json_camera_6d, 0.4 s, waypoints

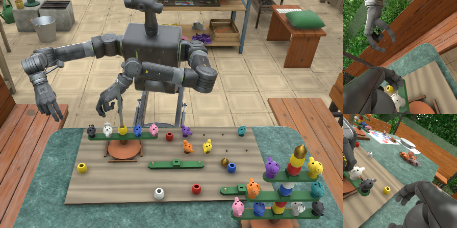R -464 3 1284, 21 82 54, 38 44 -81, 45, tips 15 17 124, 24 76 125, 6 77 125, -10 40 66, -22 39 60. L -255 -8 1326, 1 86 50, 95 -16 26, 51, tips 15 -14 124, 24 -80 125, 6 -80 125, -10 -40 66, -22 -39 59. Base. Camera 999, 2 -78 -63
{"right": {"position": [-0.464, 0.003, 1.284], "rotation": [0.903, -0.372, 0.215, 0.376, 0.441, -0.815], "gripper": 0.045, "thumb": [0.015, 0.017, 0.124], "index": [0.024, 0.076, 0.125], "middle": [0.006, 0.077, 0.125], "ring": [-0.010, 0.040, 0.066], "little": [-0.022, 0.039, 0.060]}, "left": {"position": [-0.255, -0.008, 1.326], "rotation": [-0.303, -0.477, 0.825, 0.953, -0.161, 0.257], "gripper": 0.051, "thumb": [0.015, -0.014, 0.124], "index": [0.024, -0.080, 0.125], "middle": [0.006, -0.080, 0.125], "ring": [-0.010, -0.040, 0.066], "little": [-0.022, -0.039, 0.059]}, "base": [0.000, 0.000, 0.000]}

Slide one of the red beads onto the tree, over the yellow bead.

{"right": {"position": [-0.465, 0.002, 1.284], "rotation": [0.903, -0.371, 0.216, 0.376, 0.441, -0.815], "gripper": 0.045, "thumb": [0.015, 0.017, 0.124], "index": [0.024, 0.076, 0.125], "middle": [0.006, 0.077, 0.125], "ring": [-0.010, 0.040, 0.066], "little": [-0.021, 0.039, 0.060]}, "left": {"position": [-0.099, -0.026, 1.383], "rotation": [-0.399, -0.688, 0.606, 0.911, -0.222, 0.349], "gripper": 0.051, "thumb": [0.015, -0.013, 0.124], "index": [0.024, -0.080, 0.125], "middle": [0.006, -0.080, 0.125], "ring": [-0.010, -0.040, 0.066], "little": [-0.021, -0.039, 0.059]}, "base": [0.000, 0.000, 0.000]}
